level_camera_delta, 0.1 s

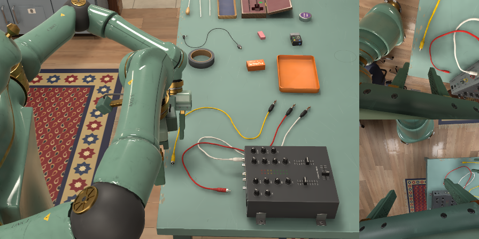R -79 688 640, 0 100 0, -13 0 99, 110. L -65 916 932, -2 88 -48, 100 0 -6, 44. Base. Camera 1016, -3 68 73, 100 5 0

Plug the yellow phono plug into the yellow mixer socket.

R500500500 L499500502500502500500 B500500500
